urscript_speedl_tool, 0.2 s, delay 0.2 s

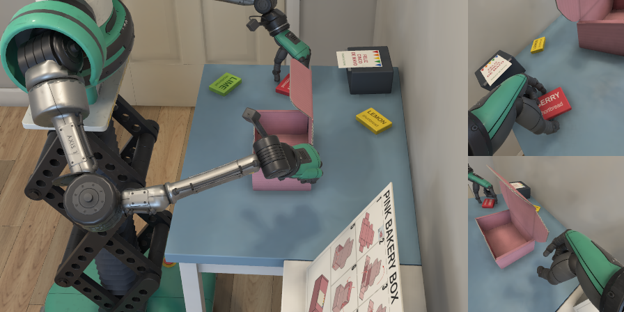R 67 1076 1123, -21 90 37, 87 0 50, 12, tips 15 28 124, 15 66 125, 7 43 74, -10 40 66, -21 39 60. L 98 1213 1624, -10 98 -18, -86 0 51, 45, tips 15 -5 124, 15 -88 126, 6 -44 74, -10 -40 66, -22 -39 60. Base. Camera 2080, -3 67 74, 100 5 0

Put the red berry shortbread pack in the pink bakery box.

speedl(in_tool([0.000, 0.000, 0.000, 0.00, 0.00, 0.00]), a=5) # right
rq_move(223) # right
set_thumb([0.000, 0.000, 0.000]) # right
set_index([0.000, 0.000, 0.000]) # right
set_middle([0.000, 0.000, 0.000]) # right
set_ring([0.000, 0.000, 0.000]) # right
set_little([0.000, 0.000, 0.000]) # right
speedl(in_tool([0.000, 0.000, 0.000, 0.00, 0.00, 0.00]), a=5) # left
rq_move(205) # left
set_thumb([0.000, 0.015, 0.000]) # left
set_index([0.002, -0.005, 0.000]) # left
set_middle([0.000, 0.001, -0.005]) # left
set_ring([0.000, 0.000, 0.000]) # left
set_little([0.000, 0.000, 0.000]) # left
set_base([0.000, 0.000, 0.00])
